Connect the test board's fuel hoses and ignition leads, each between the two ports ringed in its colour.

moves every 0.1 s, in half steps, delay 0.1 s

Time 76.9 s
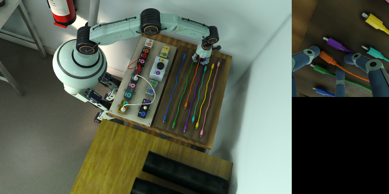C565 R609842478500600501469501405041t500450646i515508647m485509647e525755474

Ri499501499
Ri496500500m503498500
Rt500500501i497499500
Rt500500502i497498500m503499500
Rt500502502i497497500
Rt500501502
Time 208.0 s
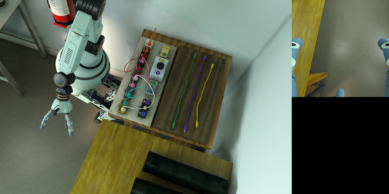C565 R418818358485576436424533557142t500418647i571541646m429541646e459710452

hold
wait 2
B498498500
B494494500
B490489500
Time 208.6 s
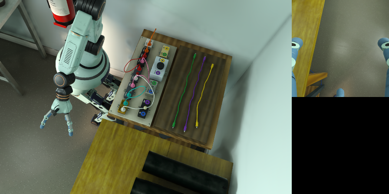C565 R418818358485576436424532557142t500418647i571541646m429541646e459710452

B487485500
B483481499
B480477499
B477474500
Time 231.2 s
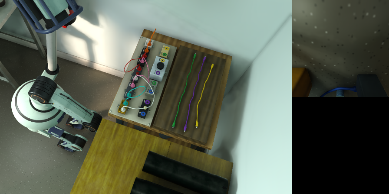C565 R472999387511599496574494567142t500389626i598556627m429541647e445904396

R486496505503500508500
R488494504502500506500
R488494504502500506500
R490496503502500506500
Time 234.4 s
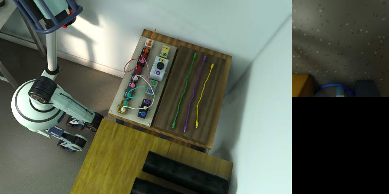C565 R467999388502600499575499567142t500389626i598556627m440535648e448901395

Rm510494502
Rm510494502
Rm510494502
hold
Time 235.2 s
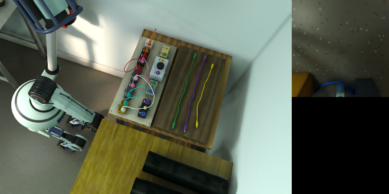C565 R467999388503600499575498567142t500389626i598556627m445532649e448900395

R497494502
Rm506497501
hold
Rm502499500
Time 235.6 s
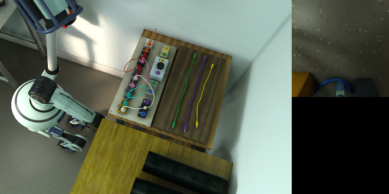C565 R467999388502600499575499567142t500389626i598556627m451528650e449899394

hold
hold
hold
R500498500
hold
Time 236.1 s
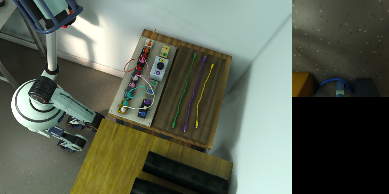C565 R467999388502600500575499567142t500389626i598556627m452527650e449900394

hold
hold
Rt500508508i493496507m510495500
Rt500511510i492495508
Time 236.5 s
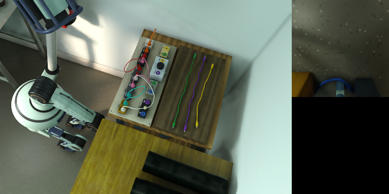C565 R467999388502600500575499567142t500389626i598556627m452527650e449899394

Rt500512510i492495508m510495500
Rt500512509i491495507m510495499
Rt500513509i491495507m510495499
Rt500513508i491495507m510495499
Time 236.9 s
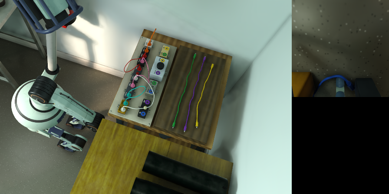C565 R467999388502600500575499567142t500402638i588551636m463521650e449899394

Rt500514507i491495506m510495498
Rt500514506i490495505m510495497
Rt500514505i490495505m509495497
Rt500512504i490494505m506497499
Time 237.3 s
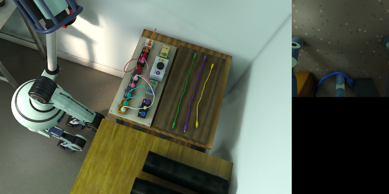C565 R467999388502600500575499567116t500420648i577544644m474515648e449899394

Rt500509502i490494504
Rt500510502i490494504m502499500
R500500500t500512502i490494503
Rt500492497i503502498
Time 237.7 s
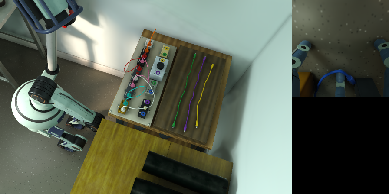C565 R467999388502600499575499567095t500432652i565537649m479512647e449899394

Rt500489496i491495502
Rt500498497i490494502
Rt500511502
Rt500517503i490494502
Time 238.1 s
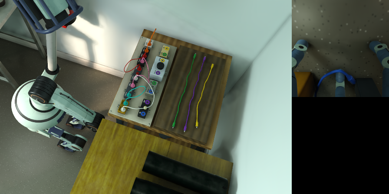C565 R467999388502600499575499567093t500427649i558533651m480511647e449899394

Rt500517502i490494502
Rt500512500i490494501
Rt500512500
Rt500511499i492496501
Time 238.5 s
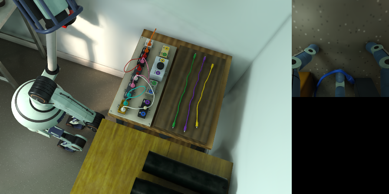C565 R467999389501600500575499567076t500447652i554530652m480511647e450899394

hold
Rt500505498
Rt500503498
Rt500503498
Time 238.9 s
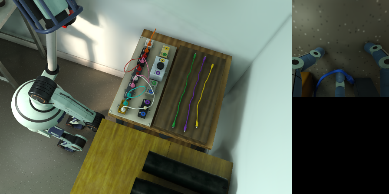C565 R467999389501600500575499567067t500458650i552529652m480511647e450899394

Rt500506497
R499498496
R499496496
R498496497i496498500
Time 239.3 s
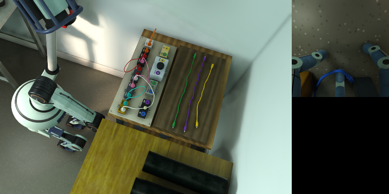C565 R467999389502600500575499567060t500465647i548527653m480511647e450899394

hold
Rt500499500
hold
hold
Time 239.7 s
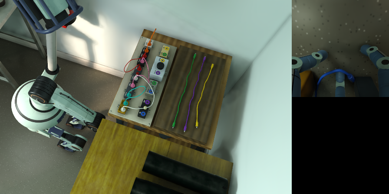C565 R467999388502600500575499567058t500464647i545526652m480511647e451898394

Rt500511501i497498499m507497500
Rt500509502i486492499
Rt500510501i486492499
Rt500512499i486492498
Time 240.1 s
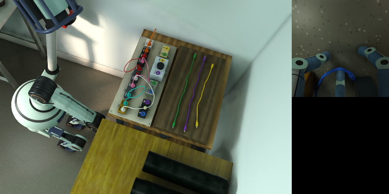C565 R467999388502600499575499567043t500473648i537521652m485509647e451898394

Rt500511498i486492497
Ri487492497
Ri488493497
Rt500501500i491495497
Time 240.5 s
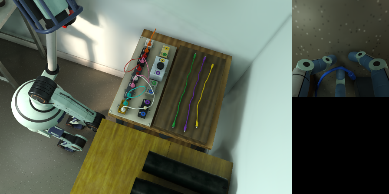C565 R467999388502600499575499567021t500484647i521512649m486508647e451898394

hold
hold
Rt500505500i495497500m505497500
hold
Rt500505500i496498500m506497499
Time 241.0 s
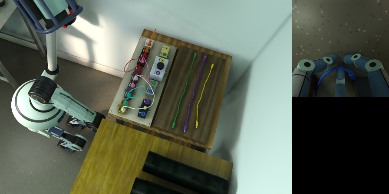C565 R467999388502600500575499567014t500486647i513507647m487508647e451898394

Rt500505500i495497500m506496499
Rt500505500i495497500m506496499
Rt500506500i495497500m506496499
Rt500505499i494497499m507496499
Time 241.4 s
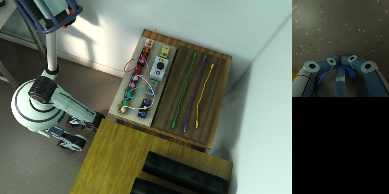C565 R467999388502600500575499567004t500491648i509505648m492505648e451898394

Rt500502498i496498498m506496498
Rt500512494i486492492m515491491
Rt500520489i476487483m524486482
Rt500526484i470483475m530482474
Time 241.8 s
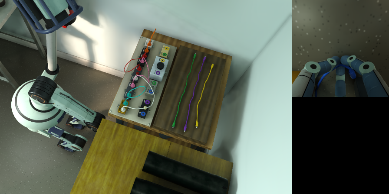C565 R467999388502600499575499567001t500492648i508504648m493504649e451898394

Rt500523485i472484477m529482475
hold
hold
hold
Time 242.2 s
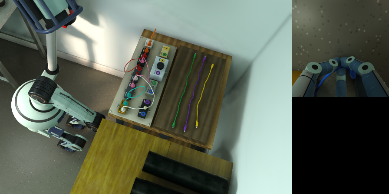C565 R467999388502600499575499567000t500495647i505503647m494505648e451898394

hold
Ri473484478
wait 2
B497500500
B487500500
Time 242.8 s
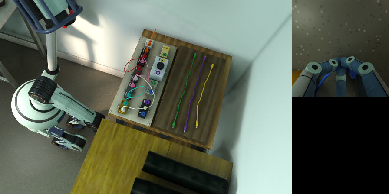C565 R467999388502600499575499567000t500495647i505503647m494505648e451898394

B472500500
B458500500
B448500500
B442500500
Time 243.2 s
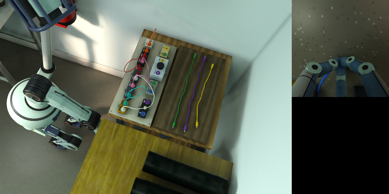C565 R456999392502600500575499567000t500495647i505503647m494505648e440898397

B440500500
B443500500
B449501500
B457501500
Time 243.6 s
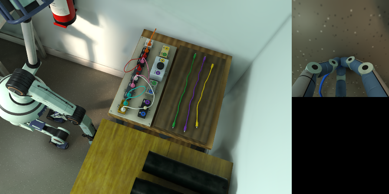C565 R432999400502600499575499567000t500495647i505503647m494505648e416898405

B469500500
B484500500
hold
hold
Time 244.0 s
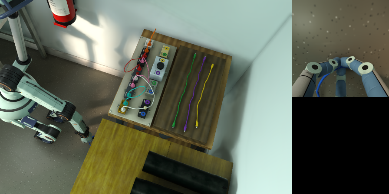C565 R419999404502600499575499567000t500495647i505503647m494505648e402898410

hold
hold
hold
R502482499501500504500
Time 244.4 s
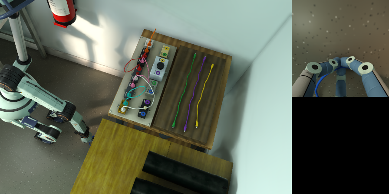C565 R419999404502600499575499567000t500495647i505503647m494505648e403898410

R506462498502500506500
R510436497503500510500
R512412496505500514500
R514400495505500514500
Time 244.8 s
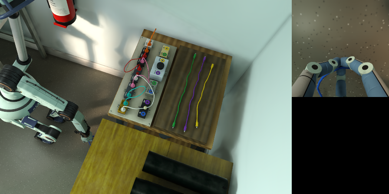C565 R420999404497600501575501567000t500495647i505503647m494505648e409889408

R512398496504500512500
R510398497503500510500
R509400496503500508500
R509398496502500506500
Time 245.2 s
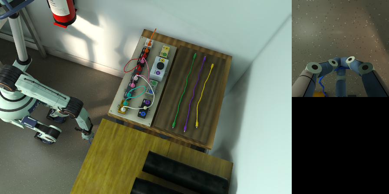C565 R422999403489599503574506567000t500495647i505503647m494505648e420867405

R508398497502500506500
R509398498502500506500
R508402497502500506500
R508398497
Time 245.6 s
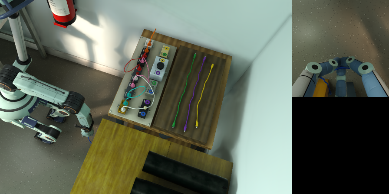C565 R424994403486599504574508567000t500495647i505503647m494505648e424845403

R506400498502500503500
R506402498
R506400498
R504398499
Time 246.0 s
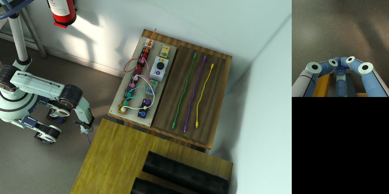C565 R425972402484599505574508567000t500495647i505503647m494505648e424824403

R504398499
R506400498
R506398498
R506400498500500500500
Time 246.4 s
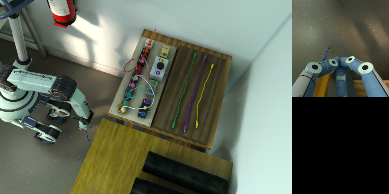C565 R427949402484599505574508567000t500495647i505503647m494505648e419802405

R506400498499500498500
R506400498499500498500
R506400498499500498500
R508400497499500496500
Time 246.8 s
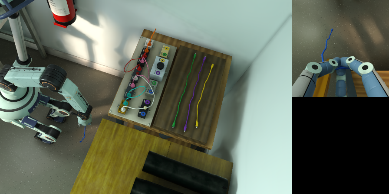C565 R428927402486599505574508567000t500495647i505503647m494505648e409783408

R506400498
R508398497499500496500
R506400498
R506400498498500497500
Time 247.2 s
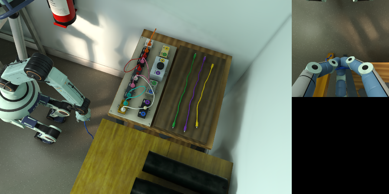C565 R429905401489599504574505567000t500495647i505503647m494505648e396767412

R509402498498500497500
R506414498500500497500
R506426498500500497500
R504448499499500498500
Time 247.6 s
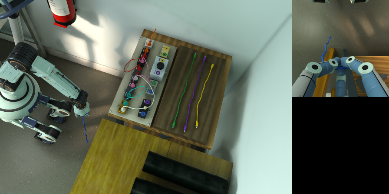C565 R431884400492600503574504567000t500495647i505503647m494505648e382756417

R504464499
R502480499
R500492500
hold
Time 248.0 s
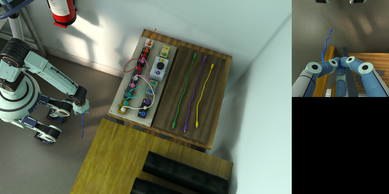C565 R432876400493600502574504567000t500495647i505503647m494505648e376753418

hold
R502500499
hold
hold
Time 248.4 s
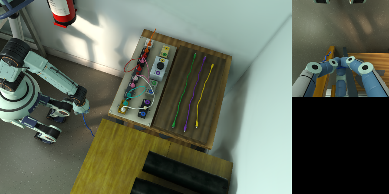C565 R432875400493600502574504567000t500495647i505503647m494505648e376753418

hold
hold
hold
hold
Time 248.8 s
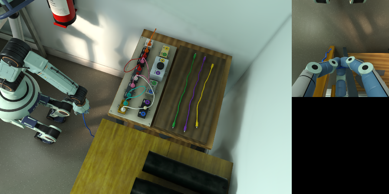C565 R432875400493600502574504567000t500495647i505503647m494505648e376753418

hold
R498496501
R498488501e496488501
R500478500e496480501
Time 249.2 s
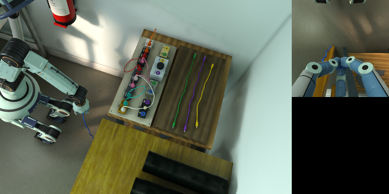C565 R432875400493600502574504567000t500495647i505503647m494505648e376753419

R500470500e496472501
R498464501e494466502
R500456500e492460503
R500448500499500498500e490456503
